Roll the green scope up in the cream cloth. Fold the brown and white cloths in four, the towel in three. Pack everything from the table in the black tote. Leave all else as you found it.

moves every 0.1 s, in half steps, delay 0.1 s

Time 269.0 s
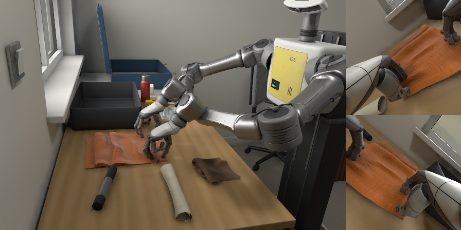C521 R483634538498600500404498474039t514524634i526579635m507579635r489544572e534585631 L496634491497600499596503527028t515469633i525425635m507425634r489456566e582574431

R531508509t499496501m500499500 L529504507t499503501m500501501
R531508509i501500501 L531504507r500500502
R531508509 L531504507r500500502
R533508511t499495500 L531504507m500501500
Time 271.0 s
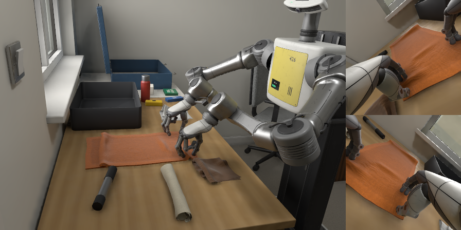C521 R513634546498600500404498474040t514523634i525579635m507579635r489544572e541592642 L526634498497600499596503527028t515470634i525426635m507426635r489456569e592581425

R531506511 L529504507
R529506509 L527504507
R527506509 L527504507
R527506509 L527502507
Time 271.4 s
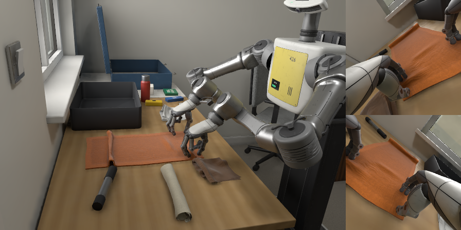C521 R518634548498600500404498474040t514523634i526579635m506579635r489544572e542594643 L531634500497600499596503527027t515470634i525426635m507426635r489456569e593583425

R525506509i499500500m501500500 L525502507
R525506507 L523504506
R523506506 L523504506i500501500
R523506506 L523504506
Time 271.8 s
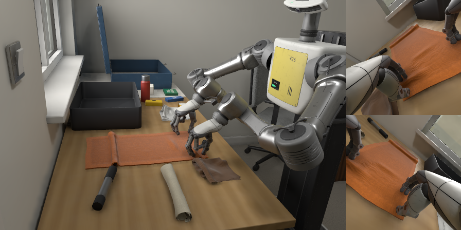C521 R523634549498600500404498474040t514523634i525579635m507579635r489544572e544595644 L536634501497600499596503527028t515470634i525426635m507427635r489456569e594584425

R523506508m500499500 L521504506
R521506506 L520504506
R518506506 L520504506
R518506506t499496500 L518504506
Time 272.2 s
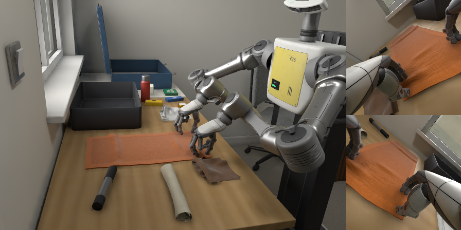C521 R526634550499600500404499474040t514523634i525579635m507579635r489544572e545597645 L540634502497600499596503527027t515470634i525426635m507427635r489456569e595586425

R518506506m499499500 L516504504
L512504503
hold
hold
